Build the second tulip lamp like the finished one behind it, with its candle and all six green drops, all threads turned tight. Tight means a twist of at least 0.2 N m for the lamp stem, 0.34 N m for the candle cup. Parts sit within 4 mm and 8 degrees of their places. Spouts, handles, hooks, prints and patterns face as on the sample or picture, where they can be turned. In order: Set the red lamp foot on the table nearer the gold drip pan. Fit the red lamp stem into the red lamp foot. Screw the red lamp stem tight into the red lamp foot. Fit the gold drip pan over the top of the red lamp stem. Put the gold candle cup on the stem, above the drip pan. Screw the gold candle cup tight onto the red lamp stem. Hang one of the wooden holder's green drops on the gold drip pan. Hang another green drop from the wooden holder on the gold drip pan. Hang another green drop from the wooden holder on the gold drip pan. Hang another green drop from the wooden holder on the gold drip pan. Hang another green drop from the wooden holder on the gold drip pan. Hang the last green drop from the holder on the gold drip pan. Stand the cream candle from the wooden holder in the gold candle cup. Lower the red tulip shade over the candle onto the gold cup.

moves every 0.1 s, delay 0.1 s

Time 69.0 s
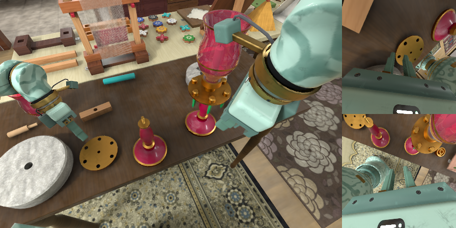C553 R521567300484596525546485587021e598536295 L431618318537589474572455447022e372545277

R435509498507472496500
R436515498508472495500e440496519
R437520499509472495500 Le500495501
R439527500509471496500
R443532500508470497500
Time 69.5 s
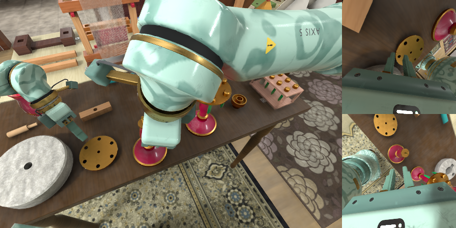C553 R487575299481594529494469595021e567534304 L431618318537589475572455447022e372543277

R448540500508469497500
R453546500508468498500
R458551500508468499500
R463554501508469500500e481532496
R470553501507473500500e485533495
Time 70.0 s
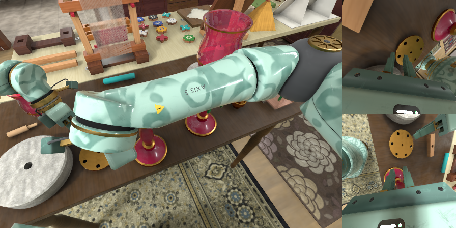C553 R463599299469591528443459571021e549546303 L431618318537589474572455447022e372543277

R477550500506478500500
R486541500504487501500
R493530500502494501500
R498517500
R500508500500499501500
